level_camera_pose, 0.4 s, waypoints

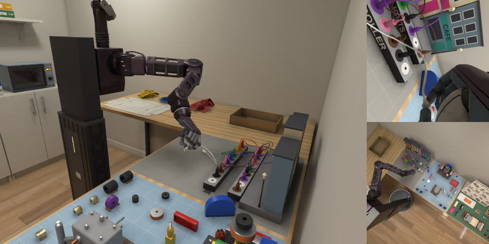R 24 369 717, -27 85 -45, 86 0 -51, 2, tips 14 30 90, 15 50 92, 5 38 53, -9 36 47, -18 35 43. Base. Camera 490, 1 35 94, 100 -3 0
R506592429473585455586500449002t500500500i500500500m500500500r500500500l500500500 B500500500

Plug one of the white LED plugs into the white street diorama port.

R506592429473585455586500449000t502506497i501493497r500499500l501499501
